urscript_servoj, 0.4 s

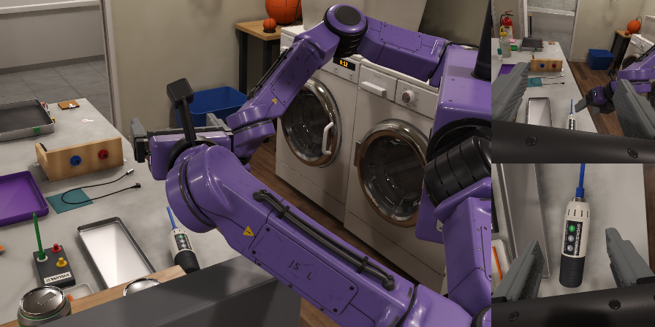R joints 108 -2 64 84 60 74 111, 549 95 132, 50 2 -87, -56 -76 -34, 69. L joints 135 109 67 114 -13 -62 138, 465 357 412, 60 -80 -7, -80 -60 -4, 94. Torso joints 736. Camera 130 1002 722, 30 -84 -45, -94 -34 1
servoj([1.8914, -0.0374, 1.1245, 1.4575, 1.0397, 1.2959, 1.9307]) # right
rq_move(68) # right
servoj([2.3600, 1.8977, 1.1627, 1.9813, -0.2296, -1.0818, 2.4146]) # left
rq_move(0) # left
set_torso([0.736])

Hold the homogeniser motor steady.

servoj([1.7212, -0.3116, 1.1478, 0.9501, 1.2147, 1.4630, 1.7898]) # right
rq_move(76) # right
servoj([2.3603, 1.8981, 1.1626, 1.9822, -0.2291, -1.0815, 2.4142]) # left
